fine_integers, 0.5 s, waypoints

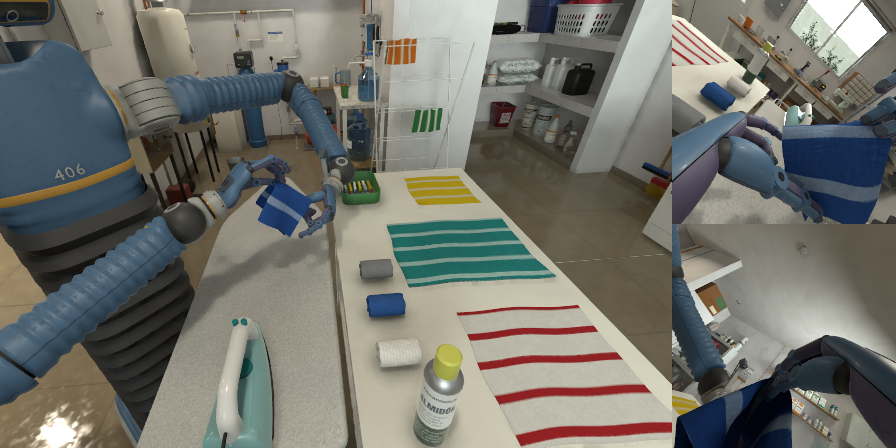R 430 335 1162, 19 91 -38, 8 37 93, 1, tips 17 32 144, 23 49 142, 6 48 141, -10 80 137. L 444 354 1051, -34 -92 -19, -93 30 21, 70, tips 15 17 142, 15 -102 143, 6 -34 79, -9 -32 69. Camera 1014 -113 1514, -55 62 -55, 76 65 -3
43019,33497,116172,2624,24988,16829,147,1746,3215,14393,2299,4911,14168,603,4812,14082,-1030,8027,13733,44448,35446,105102,11971,-13638,7218,7007,1538,1679,14224,1498,-10239,14301,623,-3416,7918,-859,-3157,6923

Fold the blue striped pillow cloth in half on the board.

43898,33068,115489,2606,24974,16861,26,1806,3599,14347,2224,4683,14018,594,4608,13979,-1027,8002,13735,44443,35446,105111,11969,-13639,7215,7561,1538,2146,14048,1518,-10452,14218,633,-3383,8077,-858,-3185,6969
